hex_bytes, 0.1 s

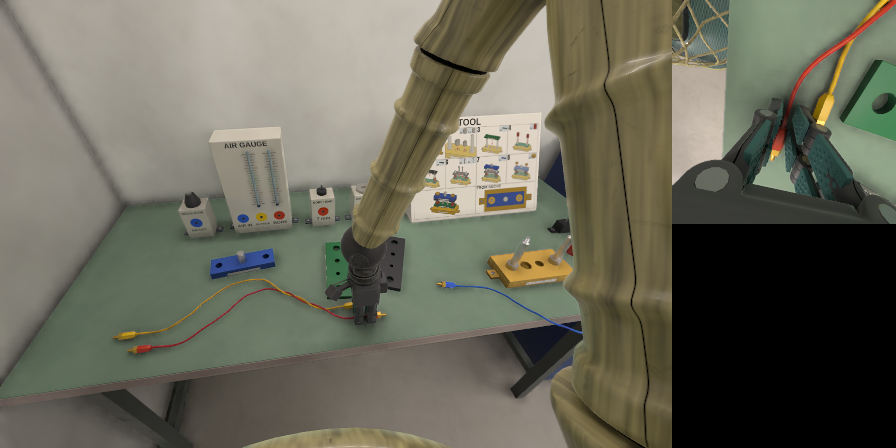R 68 603 382, 7 100 1, -9 0 100, 14. Base. Camera 623, 0 64 77, 100 0 0

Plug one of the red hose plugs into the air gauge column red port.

80A80F7B6800800800EF9800800800
